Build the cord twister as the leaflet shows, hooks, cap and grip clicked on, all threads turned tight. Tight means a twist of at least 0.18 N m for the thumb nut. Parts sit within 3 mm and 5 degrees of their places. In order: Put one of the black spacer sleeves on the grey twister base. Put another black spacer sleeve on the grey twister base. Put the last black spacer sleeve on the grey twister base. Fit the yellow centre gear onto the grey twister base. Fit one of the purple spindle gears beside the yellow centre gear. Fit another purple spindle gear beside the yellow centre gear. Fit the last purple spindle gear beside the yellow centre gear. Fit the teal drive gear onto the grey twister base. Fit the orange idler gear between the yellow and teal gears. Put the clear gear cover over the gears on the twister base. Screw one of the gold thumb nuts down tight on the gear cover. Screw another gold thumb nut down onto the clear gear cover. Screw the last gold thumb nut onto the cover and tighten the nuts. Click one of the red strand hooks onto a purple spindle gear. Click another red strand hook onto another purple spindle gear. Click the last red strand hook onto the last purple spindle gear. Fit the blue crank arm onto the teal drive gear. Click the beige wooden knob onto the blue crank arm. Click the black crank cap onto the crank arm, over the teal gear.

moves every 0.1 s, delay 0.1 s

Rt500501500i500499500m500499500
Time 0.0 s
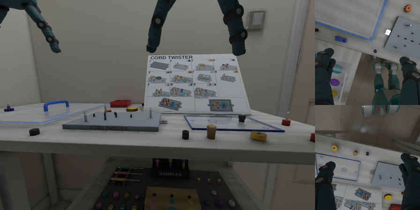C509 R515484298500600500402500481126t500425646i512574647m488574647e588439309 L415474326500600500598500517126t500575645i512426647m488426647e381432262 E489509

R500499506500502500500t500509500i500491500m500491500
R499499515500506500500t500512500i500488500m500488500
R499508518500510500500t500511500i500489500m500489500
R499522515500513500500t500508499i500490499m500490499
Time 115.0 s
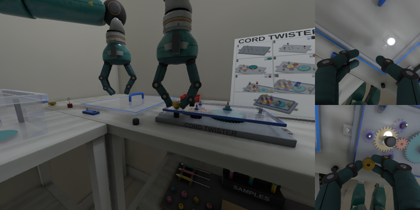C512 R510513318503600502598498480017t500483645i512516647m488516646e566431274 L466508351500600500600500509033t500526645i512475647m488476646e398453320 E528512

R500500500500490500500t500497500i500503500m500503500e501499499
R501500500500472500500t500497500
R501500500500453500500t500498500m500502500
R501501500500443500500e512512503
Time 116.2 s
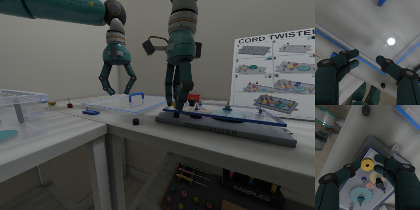C512 R510513318497600501474498597026t500478645i512521647m488520647e575444277 L466508351500600500600500509033t500526645i512475647m488476646e398453320 E528512

R500500500500441500500e499511504
R500501500500441499500
R500500500500441499500e497508503
R500501501499441500500
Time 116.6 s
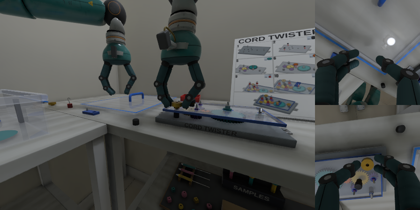C512 R510513318497600498410498543026t500478645i512521647m488520647e575449278 L466508351500600500600500509033t500526645i512475647m488476646e398453320 E528512

R500500501500440500500e498507502
R500500500500440500500
R500500500500441499500
R500501500500441499500e496505502
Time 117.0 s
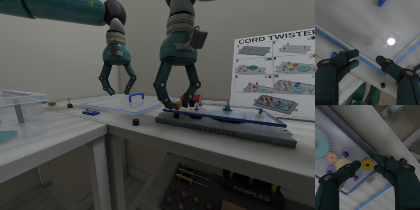C512 R510513318500600496415498448026t500478645i512521647m488520647e573454279 L466508351500600500600500509033t500526645i512475647m488476646e398453320 E528512

R499500500500441500500
R499499500500441500500
R499500500500441500500e497504502
R500500500500441500500
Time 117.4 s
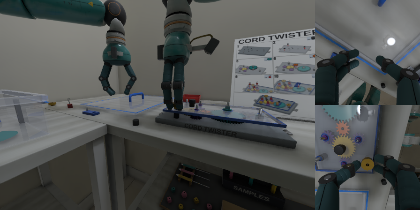C512 R510513318502600497474498404026t500478645i512521647m488520647e573455280 L466508351500600500600500509033t500526645i512475647m488476646e398453320 E528512

R500500500500441500500
R500500500500441500500e501501500
R500501500500444499500
R500500500500465500500
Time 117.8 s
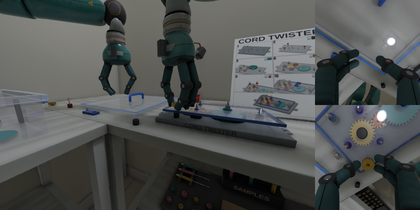C512 R510513318504600501564498423026t500478645i512521647m488520647e573457280 L466508351500600500600500509033t500526645i512475647m488476647e398453320 E528512

R500501499500487500500
R500499500
hold
hold
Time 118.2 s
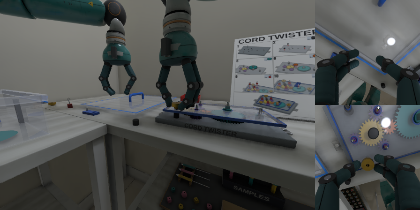C512 R510513318504600501573498431026t500478645i512521647m488520647e573457280 L466508351500600500600500509033t500526645i512475647m488476647e398453320 E528512

hold
R500500500500502500500t500505500i500494499m500495500
R500499501500504500500
R499499501500505500500i500494500m500495500
R499499501500508500500t500499500i500495500m500499500
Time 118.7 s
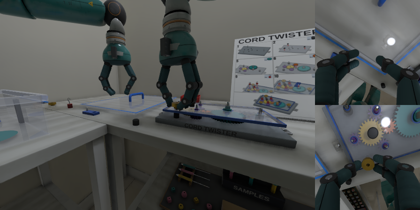C512 R510513318504600501570498428019t500481646i512517647m488518647e573457280 L466508351500600500600500509033t500526645i512475647m488476646e398453320 E528512

R500499501500527500500t500502499i500499499m500497499
R500499501500547500500t500506498i500496498m500494498e498496500
R500500500500556501500t500510497i500493497m500491497
R500500500500558501500t500510496i500492497m500490496e500495500
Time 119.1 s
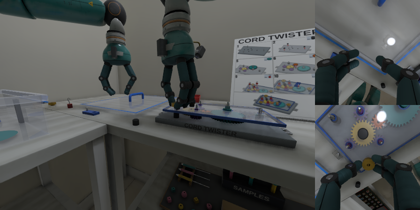C512 R510512318504600499529498404017t500483645i512516646m488517647e572456280 L466508351500600500600500509033t500526645i512475647m488476646e398453320 E528512

R500500500500559500500i500491497
R500499500500559500500t500510496i500492497m500491497
R500499500500559500500e502494498
R500499500500559500500
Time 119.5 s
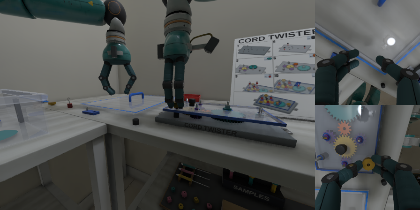C512 R510512318502600497455498411015t500483645i512515646m488516646e572455280 L466508351500600500600500509033t500526645i512475647m488476646e398453320 E528512

R499499500501559500500e502492498
R499499500501560501500
R499499500501559501500e504492497
R499499500500559501500
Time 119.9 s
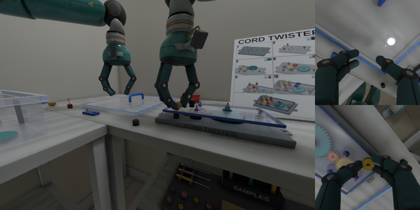C512 R511513318499600497403498476015t500483645i512515646m488515646e574452279 L466508351500600500600500509033t500526645i512475647m488476646e398453320 E528512

R499499500500559500500e501489497
R499499501500560500500
R499499501501559501500
R499499501501559501500e502489496
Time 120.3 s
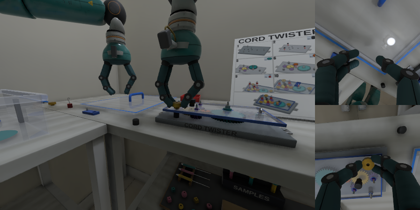C512 R510513317497600498419499559015t500482645i512515646m488515646e575448278 L466508351500600500600500509033t500526645i512475647m488476646e398453320 E528512

R499499501500559501500
R499498501500559500500e496484496
R499498501501559500500
R498499501501559500500
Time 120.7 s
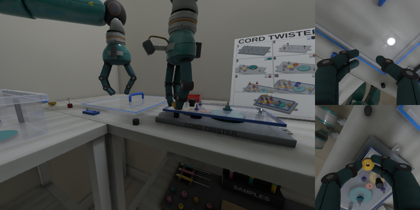C512 R510513317497600501493499600015t500482645i512514646m488515646e574443277 L466508351500600500600500509033t500526645i512475647m488476647e398453320 E528512

R499498501501559501500i500494498m500493498e494485496
R499498501501559501500
R498498501500559500500e489484496
R499498502500559500500
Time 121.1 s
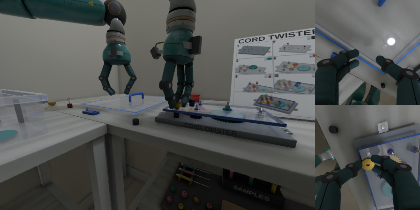C512 R510513317499600504571498570016t500483645i512514646m488516647e571437275 L466508351500600500600500509033t500526645i512475647m488476646e398453320 E528512

R499498502501560501500e487484496
R499498501501556501500
R499498501500535500500
R499498501500513500500
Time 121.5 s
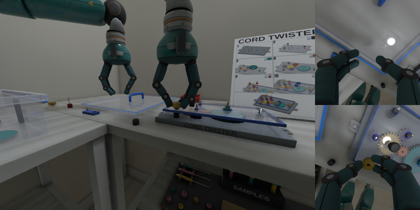C512 R510513318502600503600498492015t500483645i512515646m488516647e566432274 L466508351500600500600500509033t500526645i512475647m488476646e398453320 E528512

hold
Rm500491496
Rt500507497i500494498m500493497
R500499501500498500500t500502499i500498499m500498499
R500499501500497500500t500499500i500501500m500501500
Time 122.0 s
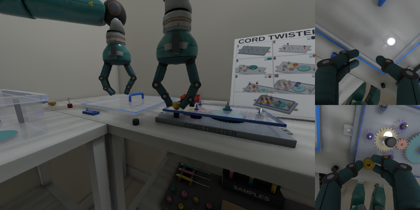C512 R510513318503600502598498480016t500484645i512515646m488517647e565431274 L466508351500600500600500509033t500526645i512475647m488476647e398453320 E528512

R500499500500495500500t500498500i500502500m500502500
R500500500500490500500t500497500i500503500m500503500
R500500500500472500500t500497500i500503500m500503500
R501500499500452500500t500498500e510509502
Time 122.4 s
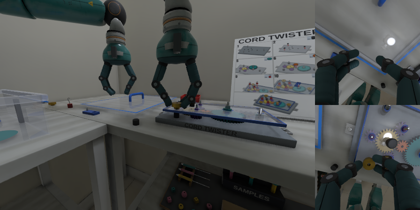C512 R510512318502600503599498488020t500481645i512518647m488519647e566432274 L466508351500600500600500509033t500526645i512475647m488476646e398453320 E528512

R501501499500443500500
R501501499500441499500m500501500
R501500499500441499500t500499500m500500499e510513503
R501500500500441500500
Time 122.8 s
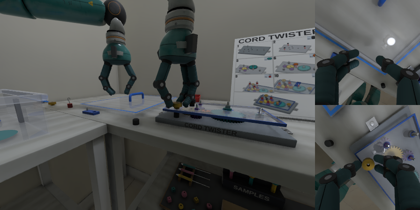C512 R510512318500600504579498561024t500479645i512520647m488522647e571437275 L466508351500600500600500509033t500526645i512475647m488476646e398453320 E528512

R501501500500441500500i500501500e508514503
R501501500500441499500
R501500500500441499500e503511503
R501500500499441500500
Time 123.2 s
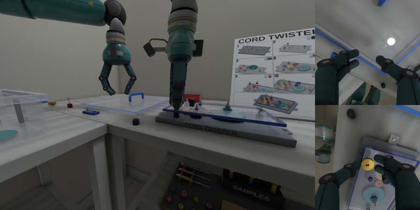C512 R510512318497600502505498600025t500479645i512521647m488521646e574443276 L466508351500600500600500509033t500526645i512475647m488476646e398453320 E528512

R500500500499441500500
R500501501500441500500e500511503
R500500501500441500500
R500500500500441499500
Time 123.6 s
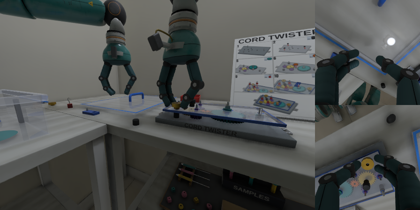C512 R510513318496600499427498569026t500478645i512521647m488521646e575448278 L466508351500600500600500509033t500526645i512475647m488476646e398453320 E528512

R500500501500441499500e496508503
R500500501500441500500
R500501500500441500500e497505502
R500501500500441500500
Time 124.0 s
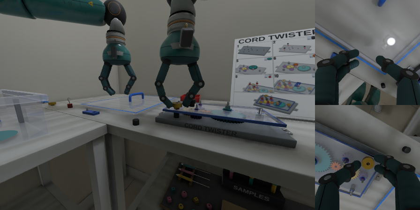C512 R511512318499600497401498488026t500478645i512521647m488521646e574452279 L466508351500600500600500509033t500526645i512475647m488476647e398453320 E528512

R500500501500441500500
R499500501500441500500e497506502
R499500501500442500500
R499500500500441499500e497502501
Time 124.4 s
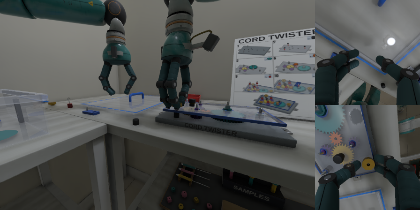C512 R510512318501600497454498411026t500478645i512521647m488521646e573455280 L466508351500600500600500509033t500526645i512475647m488476646e398453320 E528512

R499500499500441499500
R499499500500441500500
R499500500500441500500e502504500
R500501499500445500500
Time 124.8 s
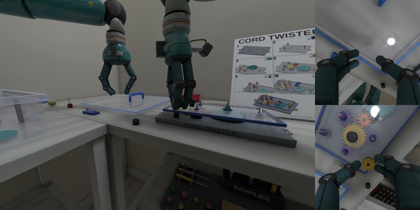C512 R510512318503600499527498404026t500478645i512521647m488521646e572457280 L466508351500600500600500509033t500526645i512475647m488476647e398453320 E528512

R500500499500465500500
hold
hold
hold
